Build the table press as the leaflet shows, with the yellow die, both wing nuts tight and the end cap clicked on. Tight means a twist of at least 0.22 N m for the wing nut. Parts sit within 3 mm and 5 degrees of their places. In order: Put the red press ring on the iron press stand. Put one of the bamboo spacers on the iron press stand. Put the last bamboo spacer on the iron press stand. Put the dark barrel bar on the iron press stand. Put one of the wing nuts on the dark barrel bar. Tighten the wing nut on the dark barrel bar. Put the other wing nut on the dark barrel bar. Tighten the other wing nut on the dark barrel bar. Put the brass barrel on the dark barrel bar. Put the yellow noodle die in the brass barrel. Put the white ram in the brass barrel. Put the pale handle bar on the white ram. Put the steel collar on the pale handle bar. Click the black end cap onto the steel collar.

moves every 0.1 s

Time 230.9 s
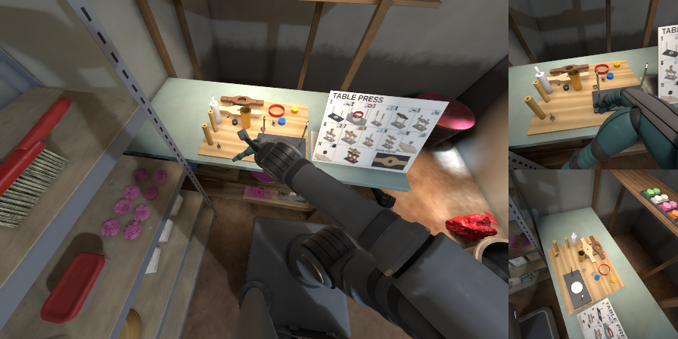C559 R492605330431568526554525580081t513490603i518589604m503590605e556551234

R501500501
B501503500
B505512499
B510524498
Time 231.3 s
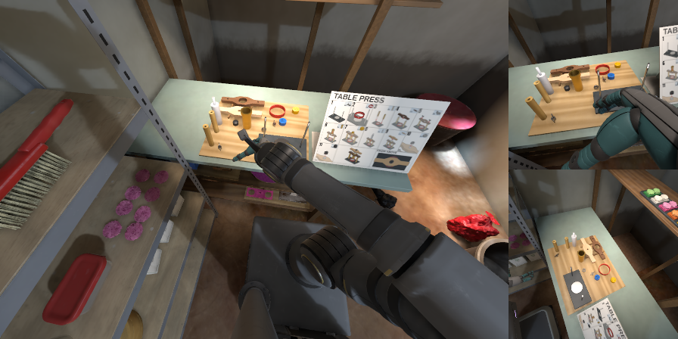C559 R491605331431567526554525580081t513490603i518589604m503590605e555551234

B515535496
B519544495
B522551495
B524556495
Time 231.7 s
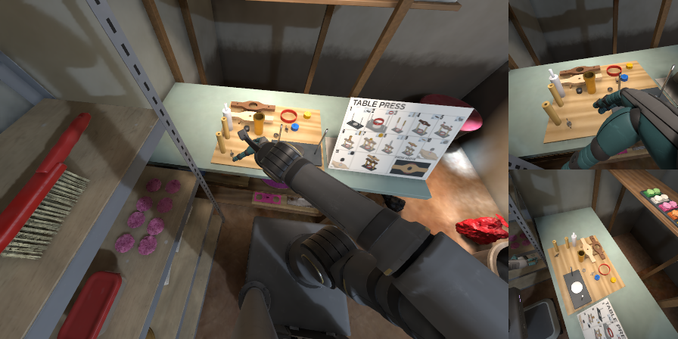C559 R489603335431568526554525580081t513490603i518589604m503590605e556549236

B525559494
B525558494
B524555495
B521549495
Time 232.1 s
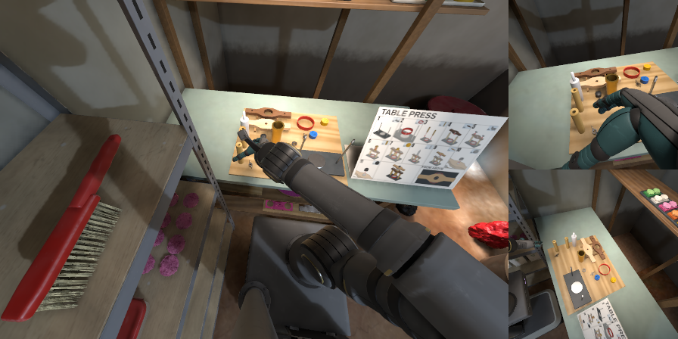C559 R493601328431568525554525580081t513490603i518589604m503590605e560547230

B518542496
B514532497
B509521498
B503509499
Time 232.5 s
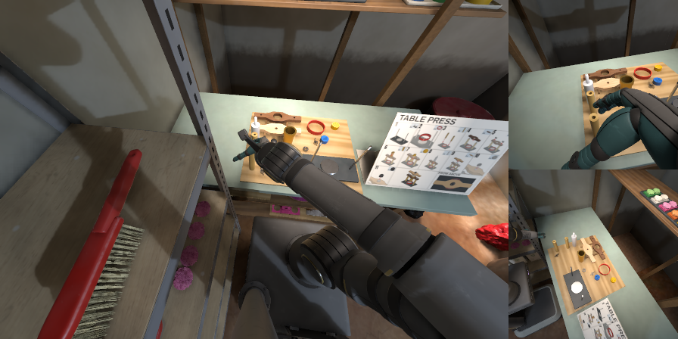C559 R494603329431568526555525580081t513490603i518589604m503590605e558549231

hold
hold
hold
hold
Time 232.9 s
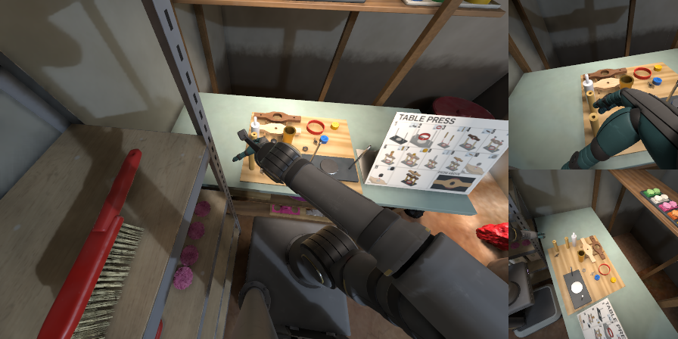C559 R494603329431568526554525580081t513490603i518589604m503590605e557549232

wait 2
Rt500499500i500501500
Rt500495498i500506497m500503498
Rt500488493i500514492m500510494
Rt499484489i500517489m500516490
Rt499484488i500517488m500517488
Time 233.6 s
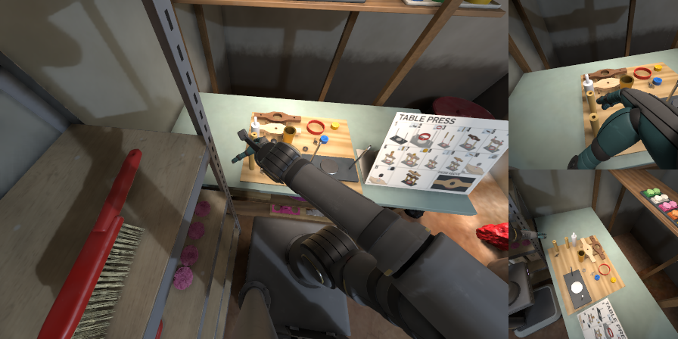C559 R494603329431568526554525580081t512476596i518601599m503601598e557549232

Ri500512490m500513491
Ri500510491
Rt501498498m500503498
Ri500501498
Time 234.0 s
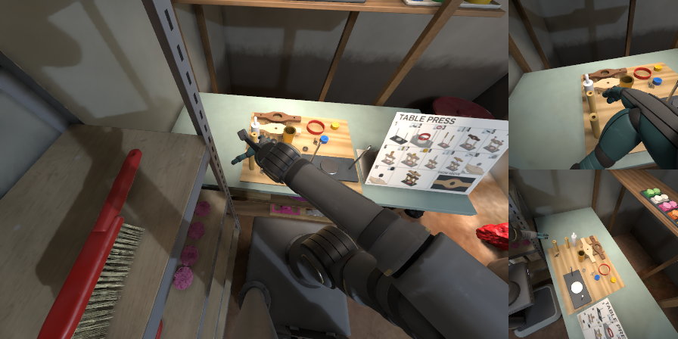C559 R494603329431568526554525580081t512469589i518612589m503611591e557549232

R504500503t501504504i500490507m500494505
R510500508500500499500t500509508i500486510m500488509
R521501517501499498500t500511508i500490507m500488508
R533501528501498496500t500509506i500494504m500494504
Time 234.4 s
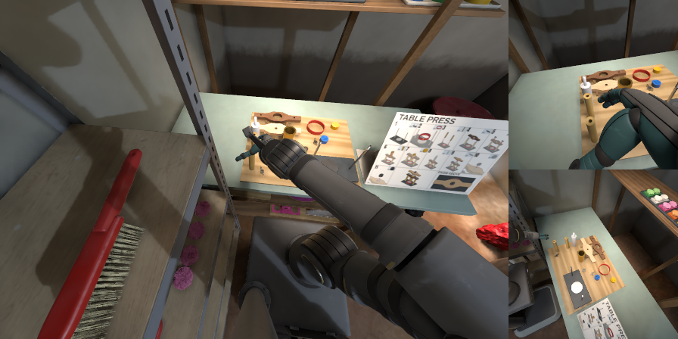C559 R498603332432568526554524581081t513478597i518600598m503600599e558549233

R545502537502498495500t500504503m500499500
R553503543502498494500t500505502i500490504m500496501
R558503546503498494500t500495496i500499500m500498501
R560503548503498493500t500499499i500501500
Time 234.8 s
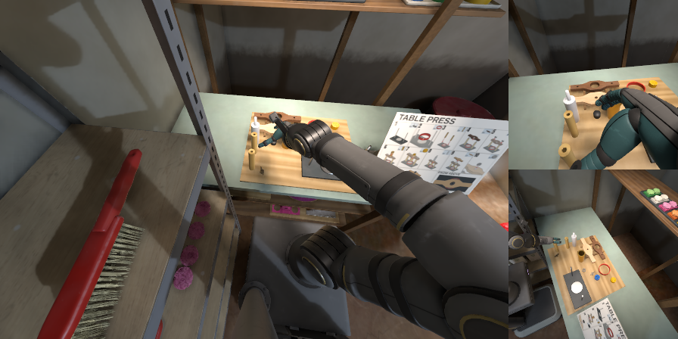C559 R515604346435572525553519583081t513480598i518594600m503597600e559547239

R561503549503498493500t500506503i500497502m500498501
R561503549503498493500t501521507i500486504m500493501e510496536
R562503549503498493500t500499499i500501499m500501500e512499538
R562503549503498493500t500495498e514501540
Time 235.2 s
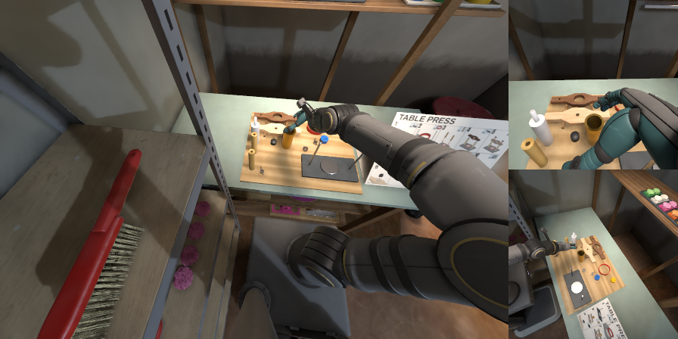C559 R535605362440576525551512585081t513488601i518590602m503595601e563546251

R561504549503498493500m500504500e517505541
R560506549503498493500t501496499m500501500e523510542
R559513548503499493500t500499499e529516542
R557522546502499494500
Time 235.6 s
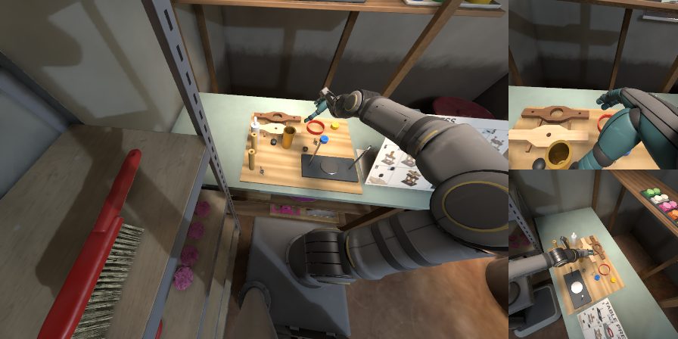C559 R556608378445580526550506587081t513482599i518597599m503598601e571549264

R554533544502499495500
R550543541501499496500
R546550538501500497500
R544553536501500497500
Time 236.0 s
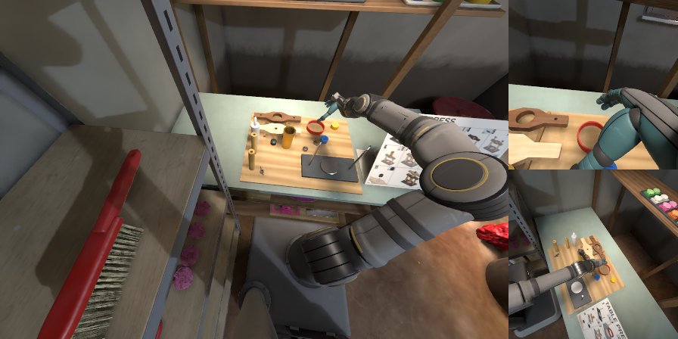C559 R573622391449582526549502587081t513482599i518597599m503598601e583560278

R542553534
R539551533501500498500
R533544528501500498500
R525534521
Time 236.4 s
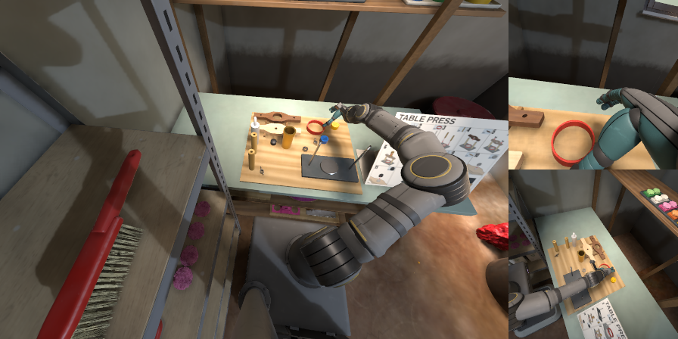C559 R585638401450583527548501588081t513482599i518597599m503598601e590576289

R516522514
R508511507
hold
R501501501500500500500
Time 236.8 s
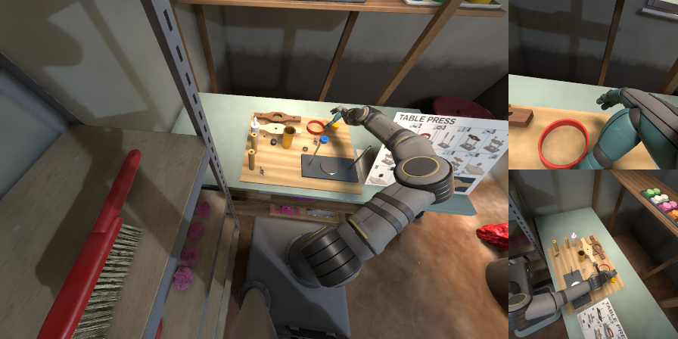C559 R588642404451583527548500588081t513482599i518597599m503598601e592582292

hold
hold
R497506503
R493513506
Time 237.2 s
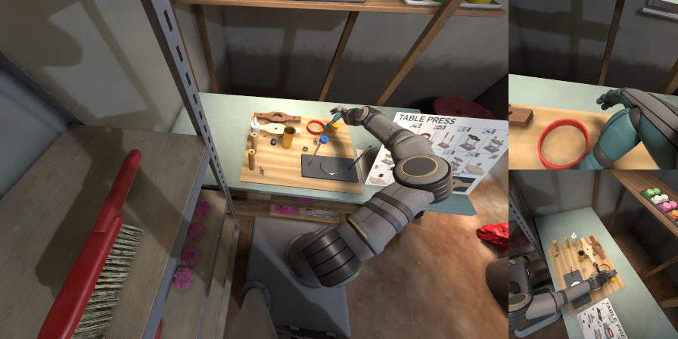C559 R588643404451583527548500588081t513482599i518597599m503598601e592582293

R490522509
R488528510
R488527510
R490524509
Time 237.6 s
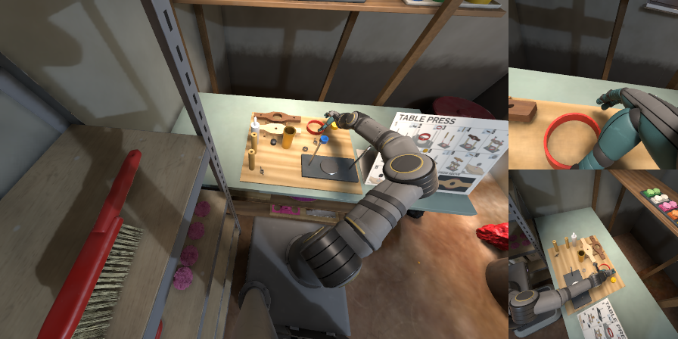C559 R584652407451583527548500588081t513482599i518597599m503598601e590586297

R492520508
R492519507
R493516506
R493514506
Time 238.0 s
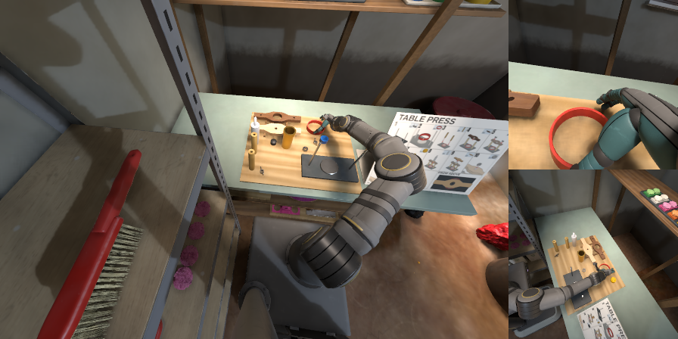C559 R582658410451583527548500588081t513482599i518597599m503598601e589590301

R496509504
R498505502
hold
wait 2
Rt500503502i500497502m500495503
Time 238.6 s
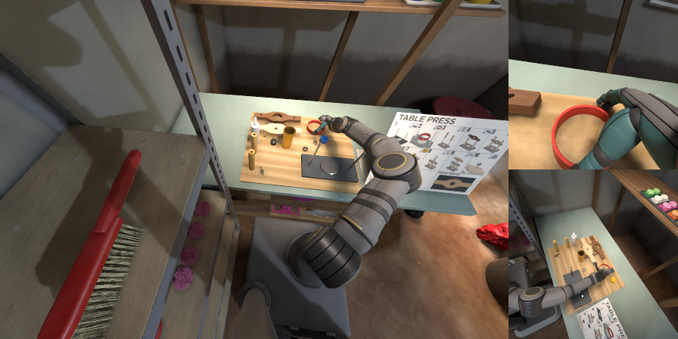C559 R581660411451583527548500588081t513482599i518597599m503598601e588592302

hold
Rt500503502i500497502m500495503
Rt500503502i500496503m500495503
Ri500496503m500495502
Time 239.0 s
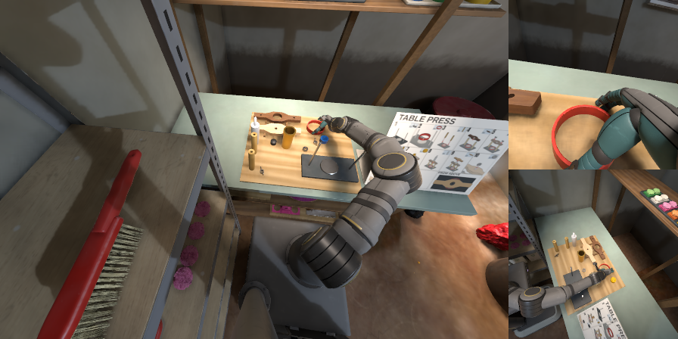C559 R581660411451583527548500588081t513485601i518594602m503592604e588592302

Rt500502501i500494503m500494501
Rt500505502i500493502m500495500
Rm500496500
Rt500501500i500501500m500501500
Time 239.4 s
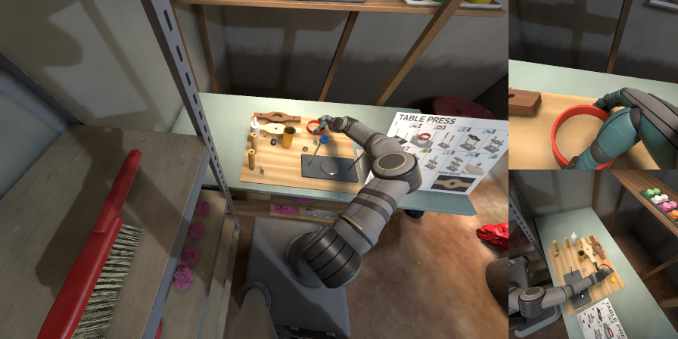C559 R581660411451583527548500588081t513487602i518587604m503587605e588592302

Rt500506502i500499501m500498501
Rt500513503i500494502m500496501
Rt500517503i500489503m500493500
R500496500m500493500
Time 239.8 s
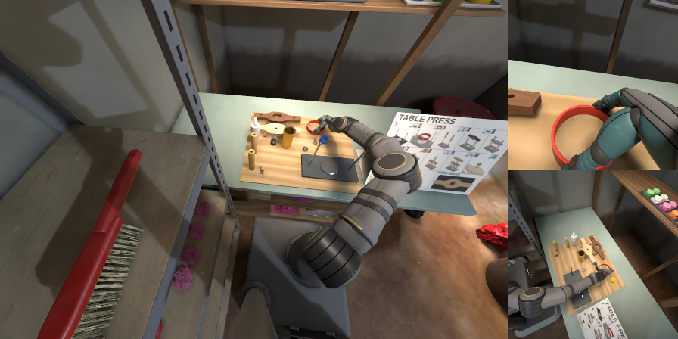C559 R581660411451583527548500588081t513489603i518587605m503587606e588592302

R500489500t500516503i499490502m500493500
R500478500
R500465500
R500460495
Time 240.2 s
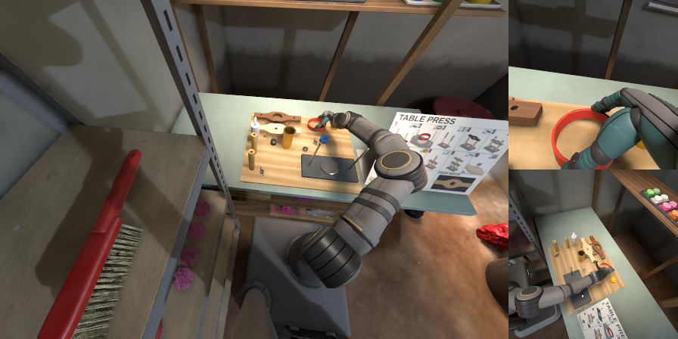C559 R581652411451583527548500588079t513492604i518579607m503588605e588588301

R500461487500502500500t500518504i499492501m501487500
R501470473500503500500
R502481457500506500500t499518503i500498500m501485500
R503491443500508500500
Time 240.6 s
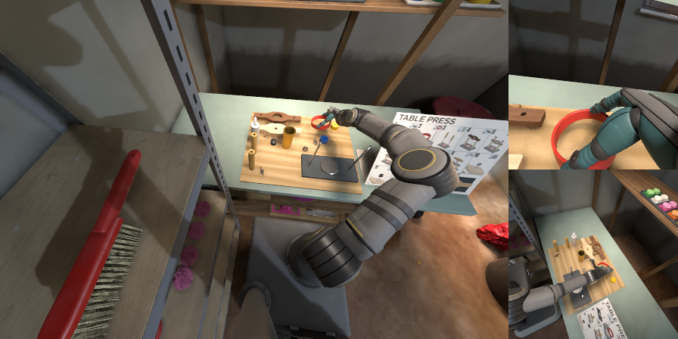C559 R581642401452583530552500585079t513491604i518578607m503586605e588576293

R503498433500509500500
R504501428499510500500
R504503426499510501500
R504505426499509501500
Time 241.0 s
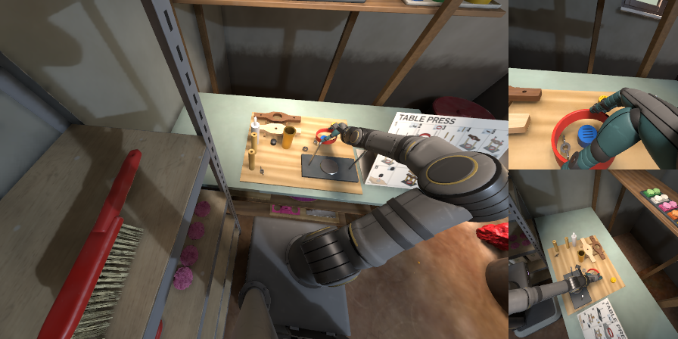C559 R583642378456583535562499579079t513491604i518578607m503586605e583560278

R503510426499508501500
R503514431499506500500
R502517439499504500500
R502517454
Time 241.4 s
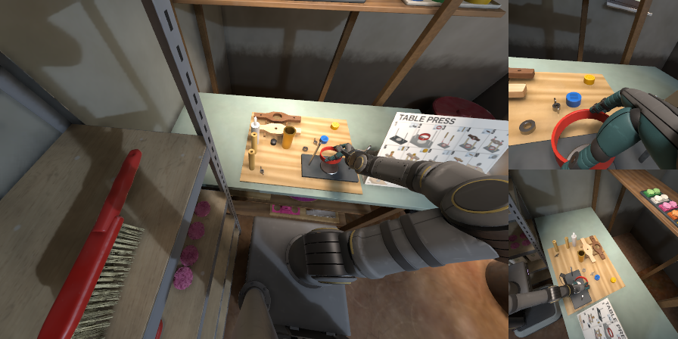C559 R584647355459583538567500574079t513491604i518578607m503586605e579553264

R501517471500501500500
R501514485
R500509494
hold
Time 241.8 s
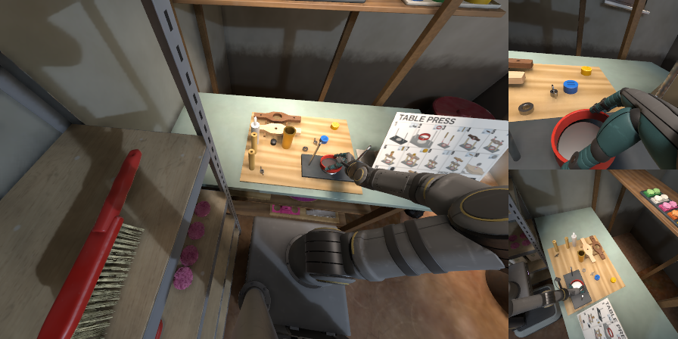C559 R584651349459583538568500573079t513491604i518578607m503586605e580554261

hold
Rt498518504i499500500m502486501
hold
R501500500500500501500
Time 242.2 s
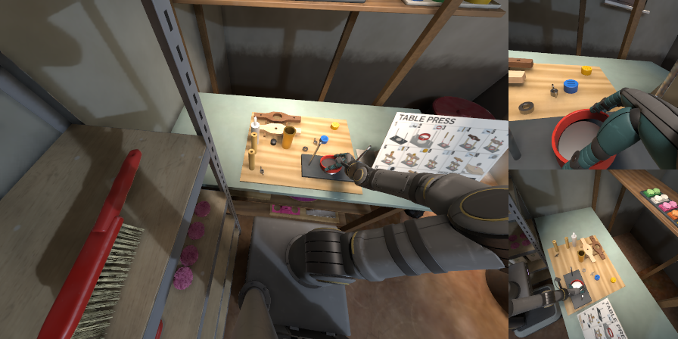C559 R584651349459583538568500573079t512491604i518579607m503587605e580554261

R501499499505500504500
R502498498510501507500
R503497497514501509500
R503497497514500509500
